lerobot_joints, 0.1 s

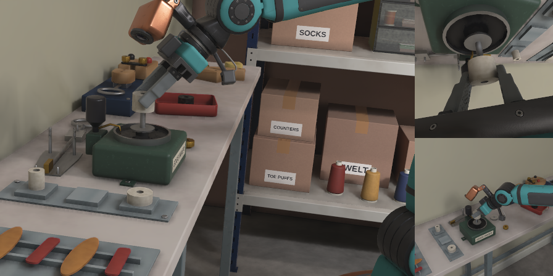R joints -50 -10 113 0 32 0, 471 495 135, 44 53 -72, -77 64 0, 39. Camera -197 1373 414, 49 -82 -30, -84 -53 7
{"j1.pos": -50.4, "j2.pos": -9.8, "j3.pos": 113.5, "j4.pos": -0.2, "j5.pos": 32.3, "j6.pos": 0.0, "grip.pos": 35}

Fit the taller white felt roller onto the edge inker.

{"j1.pos": -50.2, "j2.pos": -9.3, "j3.pos": 115.8, "j4.pos": 0.0, "j5.pos": 29.6, "j6.pos": -0.2, "grip.pos": 26}
